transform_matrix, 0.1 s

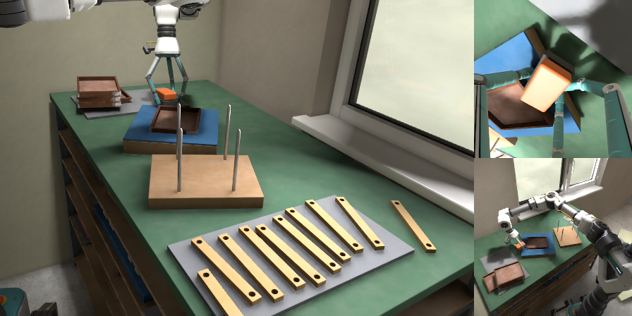R 467 -524 857, -28 -6 -96, 43 -90 -7, 36, tips 0 -40 198, 5 16 193, -4 16 193. Base. Camera -809 -496 1290, 88 -18 -44, -17 -98 8
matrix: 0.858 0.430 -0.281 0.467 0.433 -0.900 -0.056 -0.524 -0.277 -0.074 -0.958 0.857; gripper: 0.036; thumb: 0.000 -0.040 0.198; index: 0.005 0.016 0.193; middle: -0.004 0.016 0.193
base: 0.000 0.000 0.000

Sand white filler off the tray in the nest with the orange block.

matrix: 0.856 0.434 -0.279 0.464 0.436 -0.898 -0.059 -0.510 -0.276 -0.071 -0.958 0.860; gripper: 0.021; thumb: 0.000 -0.006 0.190; index: -0.005 -0.008 0.186; middle: 0.003 -0.003 0.187
base: 0.000 0.000 -0.001
